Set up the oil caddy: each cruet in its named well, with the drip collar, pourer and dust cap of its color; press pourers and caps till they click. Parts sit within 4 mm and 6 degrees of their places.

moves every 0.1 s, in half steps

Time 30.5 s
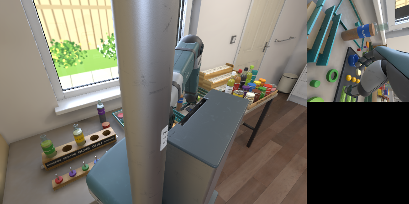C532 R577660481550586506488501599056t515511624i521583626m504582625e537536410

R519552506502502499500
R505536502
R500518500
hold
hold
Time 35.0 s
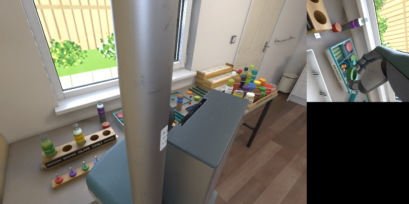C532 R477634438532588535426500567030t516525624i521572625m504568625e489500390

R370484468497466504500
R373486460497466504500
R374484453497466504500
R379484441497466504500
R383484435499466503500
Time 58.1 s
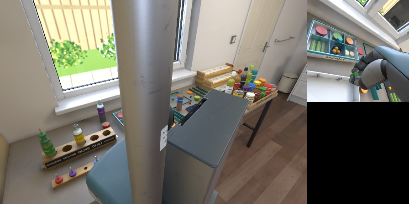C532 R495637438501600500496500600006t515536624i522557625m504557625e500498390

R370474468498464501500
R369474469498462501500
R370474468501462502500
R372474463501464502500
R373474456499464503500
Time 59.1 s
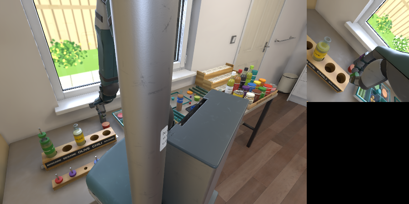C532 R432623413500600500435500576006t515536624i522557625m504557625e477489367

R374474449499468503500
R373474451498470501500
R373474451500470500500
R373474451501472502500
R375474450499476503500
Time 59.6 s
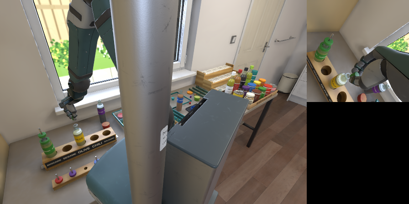C532 R401616401500600501416500555006t515536624i522557625m504557625e469490360

R378478451498478501500
R381480454500480500500
R397484459501482502500
R419490467501488502500
R444496477498492501500
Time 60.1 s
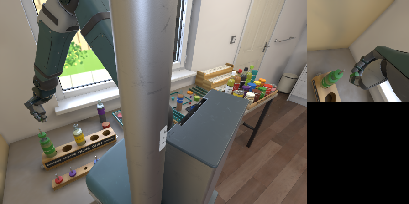C532 R374611390500600500408500539006t515536624i522557625m504557625e458495357

R466502486t501509497i499494498m500496498
R485502492501498502500t501507498i499495498m500497498
R494500496
hold
hold
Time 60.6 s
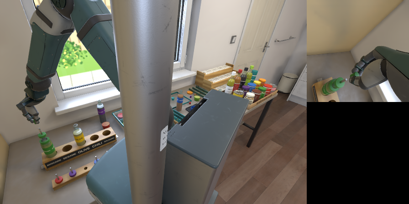C532 R369611388500600500407500537007t516535624i521557625m504557625e456496357

R499512498500500500500
R500524496
R500528496
R499526498
R500526500
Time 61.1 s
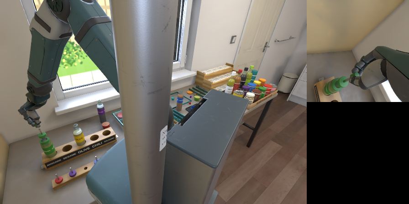C532 R369616387500600500407500537007t516535624i521557625m504557625e453499358

R500526500
R500524500
R500520500
hold
R500502500
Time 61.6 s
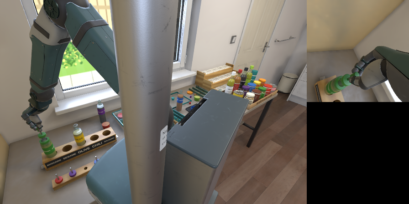C532 R369622387500600500407500537007t516535624i521557625m504557624e450501359

hold
hold
Rt500506498i499497499m500498500
R500500500t500502500i500499500m500499500
R500498500t500499500i500501500m500501500
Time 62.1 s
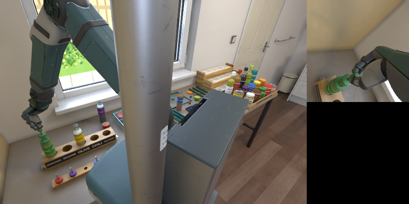C532 R369622387500600500407500537008t515534624i521558625m504557625e450501359

R500494500t500497500i500503500m500503500
R498484501t500496500i500504500m500505500
R499474503
R499478503i500502500m500503500
Ri500502500m500502500
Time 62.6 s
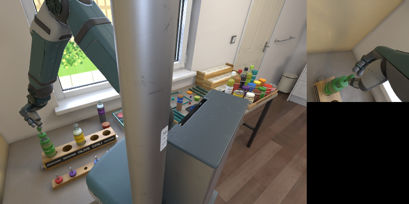C532 R369617387500600500407500537017t515530624i521562625m504562625e452499358

Rt500499500m500502500
hold
Rt500505500i500496500m500496500
hold
Rt500505500i500496500m500495500
Rt500505500i500496500m500495500
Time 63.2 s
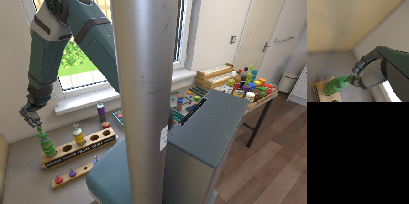C532 R369618387500600500407500537010t515534624i521560625m504559625e452499358

Rt500504500i500496500m500495500
Rt500504500i500496500m500495500
Rt500505500i500495500m500495500
R500504500t500505500i500495500m500496500
R500510500t500502500i500497500m500499500
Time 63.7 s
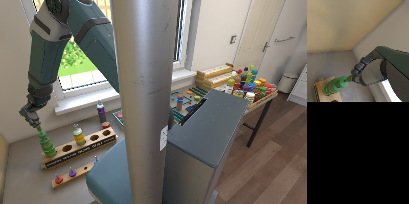C532 R369618387500600500407500537000t515541625i521553626m504552625e452500358

R502514499t500505498i500497498m500498499
R502520499t500509497i499495498m500497499
R500526500
R502528499
R502530499
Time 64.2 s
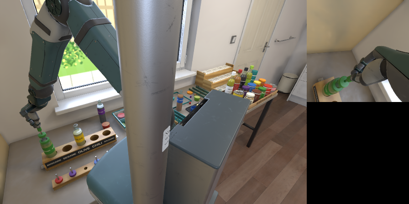C532 R369618387499600500407499537000t515541625i521551625m504551625e451500359

hold
hold
R498498501
R504492504t500499499i500505500m500506501
R520490530500508500500t500480501i501521502m499521502
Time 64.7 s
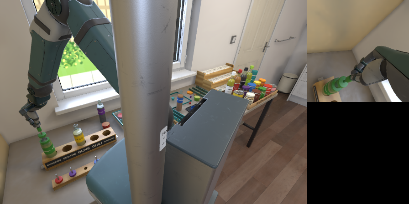C532 R369618388500600500407500537000t515542624i521553625m504551625e452500358

R542490562500516500500t500467501i501527501m500531501
R555496589500522500500t500471500i500527500m501523500
R561506601500524500500m501516499
R561510601497530504500t500493499
R561512597495536507500
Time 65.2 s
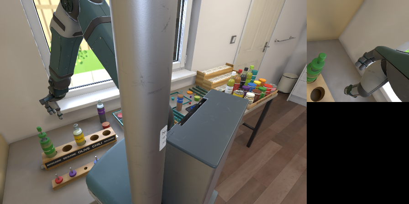C532 R382618410499600499417500556060t515510624i521585626m504584625e457499367

R557512588492538511500
R551510580492538511500
R547508573493536512500
R544508567491536513500
R544510565491536513500
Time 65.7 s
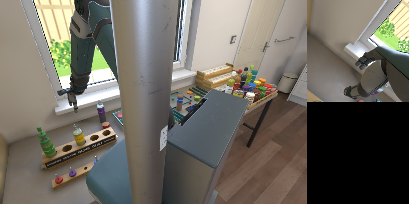C532 R393620430486599492441498581062t515508624i521585626m504585625e461501376

R544510565492536515500
R545510569493536517500
R548510570493536517500
R552512577494536514500
R555514584495534513500
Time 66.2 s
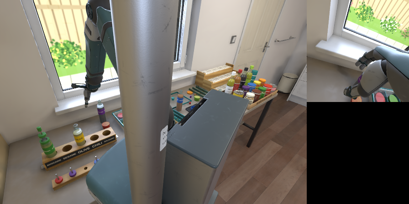C532 R404623449470595492472499596062t515508624i521585626m504585625e465504385

R561518592496532511500
R563520596498526505500
R555518584501520502500
R544516565500514500500
R531514545500508500500
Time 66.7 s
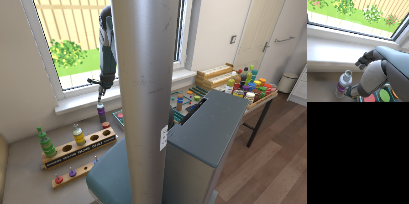C532 R417628472463593497494501600062t515508624i521585626m504585625e469512396

R520512526502504499500
R511508513
hold
hold
hold
